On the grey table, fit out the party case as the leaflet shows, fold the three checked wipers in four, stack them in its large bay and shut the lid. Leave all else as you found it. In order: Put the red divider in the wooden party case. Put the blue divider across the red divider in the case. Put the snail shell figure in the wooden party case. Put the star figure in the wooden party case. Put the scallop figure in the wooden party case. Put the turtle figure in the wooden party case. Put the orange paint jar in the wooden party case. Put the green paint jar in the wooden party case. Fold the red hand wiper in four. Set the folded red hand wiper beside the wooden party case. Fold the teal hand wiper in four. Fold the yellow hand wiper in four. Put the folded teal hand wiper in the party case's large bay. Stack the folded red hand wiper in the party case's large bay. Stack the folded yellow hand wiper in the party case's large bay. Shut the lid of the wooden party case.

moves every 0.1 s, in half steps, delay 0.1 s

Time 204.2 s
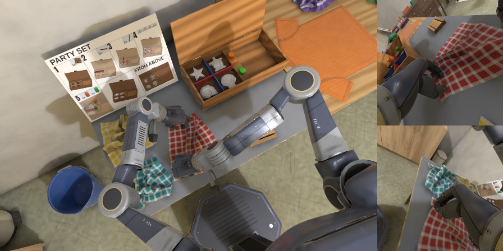C572 R492725276498600500401498485000t515544623i524552626m506551625r491541561l479540555e577649328 L485732326500600500401500483020t516467622i523432624m506432624r491460561l479460555e450673250

Lt499509502i501497501m500498501r500500505l500501505
hold
L502502499t499509502i501495502
Lt500506501
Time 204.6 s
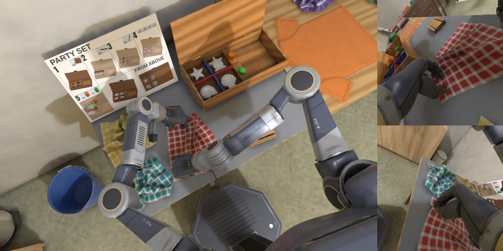C572 R492725276498600500401498485000t516543623i524551625m506551625r491541561l479540555e577649328 L485732326500600500401500483025t515472624i524433625m506432625r491460565l479461559e450673250

Li500496502r499500501
L501504497t500504501m500499501
Li500495501r500500501
Li500494501
Rt500503499 Lt499500500
L502506499500500500500t499500500
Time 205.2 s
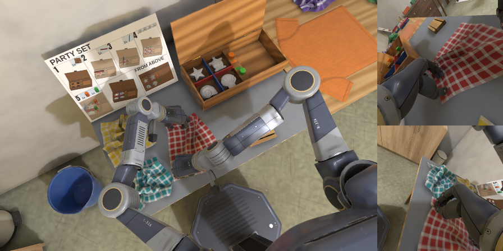C572 R492725276498600500401498485000t516543623i524551625m506551625r490541561l479540555e577649328 L485732326500600500401500483031t515477625i523431626m506431626r490460566l479461559e450673250

L501508497501500496500
Li501495500m500500499
Lt500499500
L502500499i500502499
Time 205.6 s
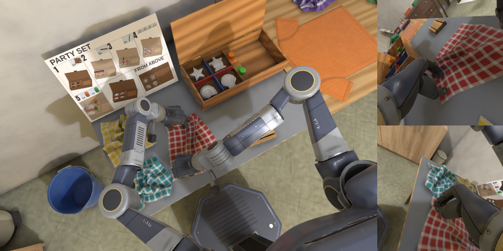C572 R492725276498600500401498485000t516543623i524551625m506551625r491541561l479540555e577649328 L485732326502600501401502483033t514477625i524427626m506431625r490460566l479461559e450674250

Rm500499499 Li500504500
Lm500500501
Li500502500
Rt499503500
Lt500497500i500503500m500503500
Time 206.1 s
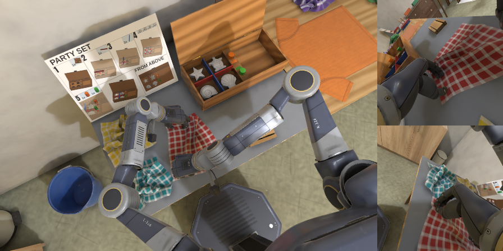C572 R492725276498600500401498485000t516543623i524551625m506551625r491541561l479540555e577649328 L485732326502600500401502483031t515476625i524431626m506430626r490460566l479461559e450674250

L502504499t501495499i500504499m500503499r500500499
L501508497t501489497i499506498m500505498r500500497l500500498
L503508497501500497500t501482495i499509497m500507497
L504508499t502480494i499509498m500508497r500500497l501500497
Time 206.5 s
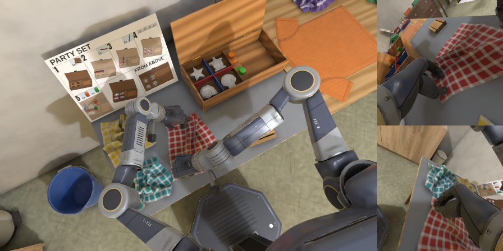C572 R492725276498600500401498485000t515544624i524552626m506551625r490541561l479540555e577649328 L485732326502600500401502483024t515473624i524435625m506434625r490460565l479460559e450674250

Lt502480493i499509498m500509497r500500497
Lt502487495i499507498m500507498r500500497l501500498
Lt501494498i499505499r500500497l500500498
Lt500500501i500503500m500501501r500500497l500500498
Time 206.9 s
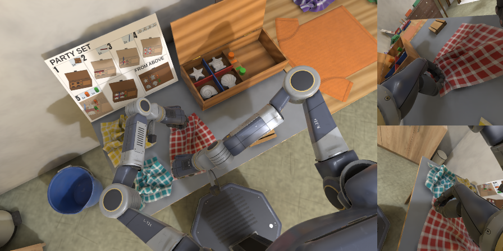C572 R493725276498600500401498485000t515544624i524552626m506551625r491541561l479540555e577649328 L485733326504600501401504483000t516452617i523444622m506444621r490460561l479460556e450675249

Rt500503499 L499502498t500503503i500502501m500499502l500500498
Lt500506504i500501501r500499497l500499498
Lt500506503i500500501m500498501l500499498
Lt500505503r499499499
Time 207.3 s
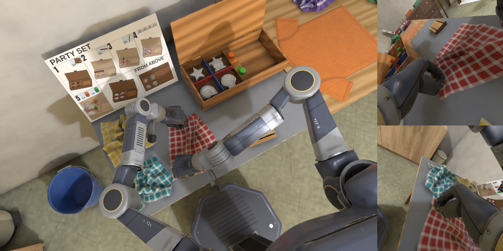C572 R493725276498600500401498485000t515544624i524552626m506551625r490541561l479540555e577649328 L485733326504600501402504483000t516455620i523445624m506444623r491460558l479460553e450675249

Lt500504502i501499501m500499501r499498500l500499500
Lt500504501r499499501l500500501
L499496498t499505501i501497501m500499501r500500502
L499484496t499506502i500496501m500498501r500502503l501502503
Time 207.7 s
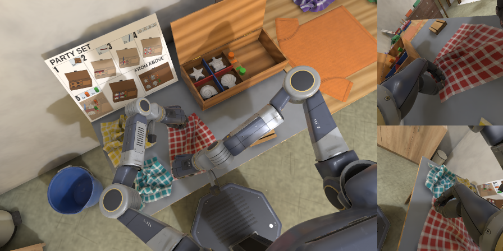C572 R493725276498600500401498485000t515544624i525552626m506551625r491541561l479540555e577649328 L485732326504600501402504483001t516459622i523445624m506442624r490458558l478459553e450675249

Rt500502499 L497468497498496501500t499510502i500491501m500494501r500501506l501502506
L494456496498492501500t500505501i500496501m500498501r500501504l500501505
L493456490496488499500t500508500i500493500m500494500
L488464487491482499500t500501500i500499500m500499500r500500502l500500502e486476488
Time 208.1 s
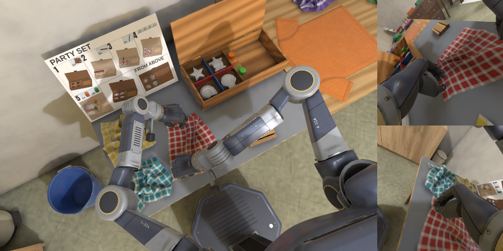C572 R492725276498600500401498485000t516544624i524552626m506551625r491541561l479540555e577649328 L484726325503600500402503479015t515468624i524438626m506438625r490460563l479461558e448672248

R502494499 L483468487491478499500t500506500i500495500m500494500
R503488501 L483470487491478499500t500501500i500499500m500499500r500500502
R506480504 L484470484491478497500t500505500i500495500m500495500
R508474506499500503500 L484468484491478497500t500501500i500499500m500499500r500500501
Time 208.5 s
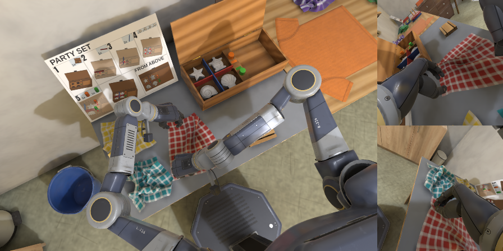C572 R493722277498600500401498485000t516544624i524552626m506551625r490541561l479540555e578648329 L480718322506600492408503462024t515473624i523433625m506433625r490460565l478461560e444668243

R511468507499502504500 L483468487491480499500t500505500i500495500m500495500
R511468509500502506500 L485472486491480499500t500501500i500499500m500499500
R511470509500502506500e525482505 L484474484491478497500t500504500i500496500m500496500
R511468507499502504500 L484476482492478494500t500502500i500499500m500499500
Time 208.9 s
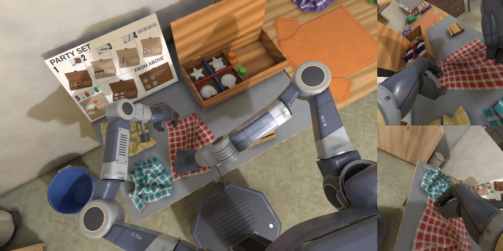C572 R494716279494600500401494486000t516544624i524552626m506551625r490541561l479540555e583644330 L476712319509599487415501447031t515476624i524430626m506430625r490460566l478461560e441665238

R511468507499502504500 L484482482493480492500t500503500i500497500m500497500
R511470509499500504500 L485488480493480490500i500499500m500499500
R509470510499500504500 L484490478493480490500t501502500i500498500m500498500e490498474
R511470507499502504500 L484490478494482489500
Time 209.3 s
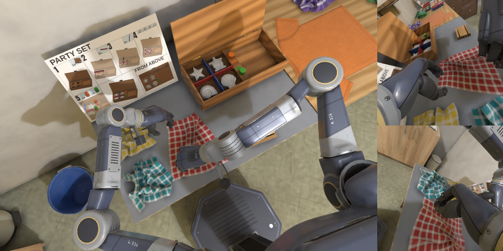C572 R496710281491600499401491487000t516544624i524552626m506551625r490541561l479540555e587642330 L473709315518597484423503436036t514479624i524428626m506427625r490460566l478461560e439665233

R511468507499502504500 L484490478494482487500
R511470509499502504500e525482500 L484492478494480487500t500501500i500499500m500499500
R509470510499502504500e525484500 L484492478493480490500
R511470509499502504500e525486498 L484492476493482490500t500501500
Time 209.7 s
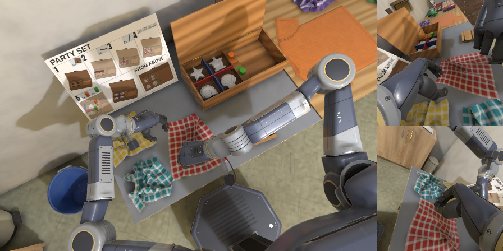C572 R498703283488599499401488488000t516544624i524552626m506551625r490541561l479540555e592638330 L470707310529594483434507425039t515480624i524426626m506426625r490460566l478461560e437666226

R511470509500502506500e527488500 L484492476494482487500
R511468509500502506500 L486490477494480487500t500501500i500499500m500499500
R511470509500502506500 L486492477494480489500
R512470511500504506500 L484492478494480489500t500501500
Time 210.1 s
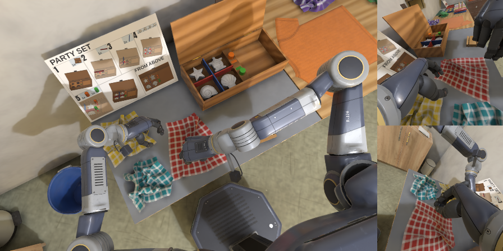C572 R500697285484599499402484490000t516544624i524552626m506551625r490541561l479540555e598635330 L466705305539590483446508416040t515481624i524425626m506425625r490460566l478461560e436667218

R512470511499504509500 L484492478492482488500
R512470511499502509500 L484492478492482488500t500501500i500499500
R512470511500502506500e528490495 L486492475494480489500e499500465
R512470511500504506500t499503499e527484493 L486492475494480489500t500501500m500499500
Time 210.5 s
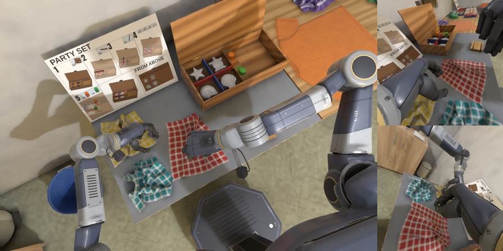C572 R501690288478598498403478492000t516544624i524552626m506551625r490541561l479540555e605634330 L463704301550586485459508409042t515481624i524425626m506425625r490460566l478461560e436669211

R511470509500504506500e527504500 L484492476494480487500
R511470509500504506500e527526506 L484492478492482488500t500501500m500499500
R512472511500502506500e527526504 L486492477493482490500
R512472511501502508500 L486492477494480489500t500501500i500499500m500499500
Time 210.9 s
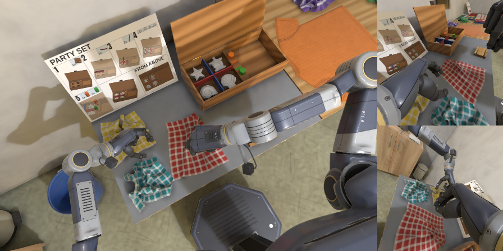C572 R503684290473596499404473495000t515544624i524552626m506551625r490541561l479540555e611635330 L459702296559580489474506404043t515482624i524424626m506424625r490460566l478461560e436669202

R512470511501504508500 L486492475494480489500
R513470508500504506500t500503499e525510498 L486492475494480487500t500501500
R511470509498504507500e523514499 L486492477494482489500
R512470511498502507500 L488494481495486491500
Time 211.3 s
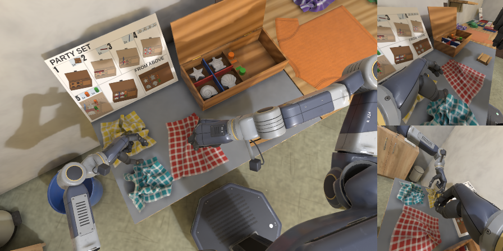C572 R505677293468595500405468497000t515544624i524552626m506551625r490541561l479540555e616637329 L456700291567574495489503401045t515483624i524423626m506423625r490460566l478461560e437670194

R512470511500502506500 L491494484496488493500
R512470511501504508500e520514498 L496496489496492495500
R512470511501504508500e516534503 L498496492497496497500
R512470511500502506500e513530502
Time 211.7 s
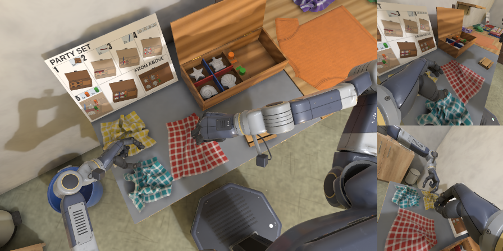C572 R507671295463593500407463500000t515544624i524552626m506551625r490541561l479540555e621639328 L454699288571571499497501400045t515483624i524423626m506423625r490460566l478461560e438671189

R512474511500502506500
R511476507500504506500
R508480504 L504498499
R506486504499502503500
